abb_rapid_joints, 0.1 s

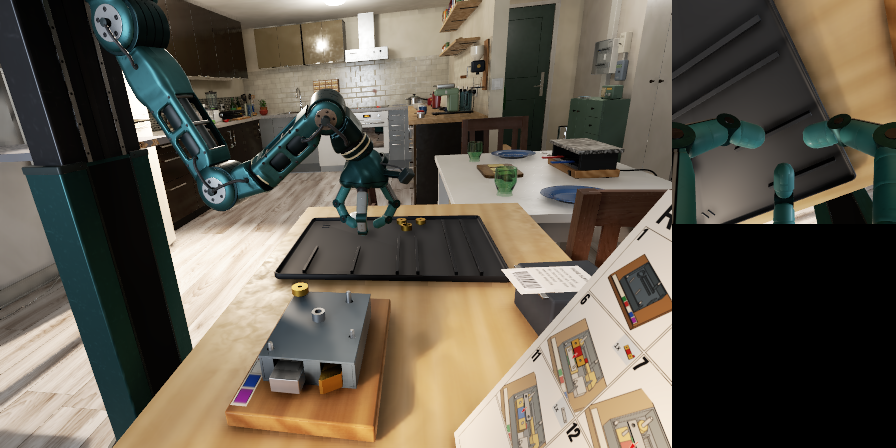R joints -1 20 108 23 -96 151, 505 47 888, -3 -2 -100, -77 -64 4, 37, tips 0 -27 136, 23 13 137, -23 13 137. Torso joints 664. Base. Camera 698 -647 1154, -32 89 -33, 95 32 -7
MoveAbsJ [-0.9,20.0,107.6,23.0,-96.1,150.5], vmax, fine, tool0;
g_MoveTo 37.0;
Set_thumb [0.0,-26.9,136.3];
Set_index [23.3,13.5,136.7];
Set_middle [-23.0,13.3,137.0];
Set_torso [663.5];
Set_base [0.0,0.0,0.0];

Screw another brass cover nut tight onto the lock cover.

MoveAbsJ [-8.2,23.3,100.2,26.4,-94.3,145.0], vmax, fine, tool0;
g_MoveTo 36.7;
Set_thumb [0.0,-27.0,136.3];
Set_index [23.5,13.4,136.6];
Set_middle [-22.9,13.7,136.9];
Set_base [-0.1,0.0,0.0];
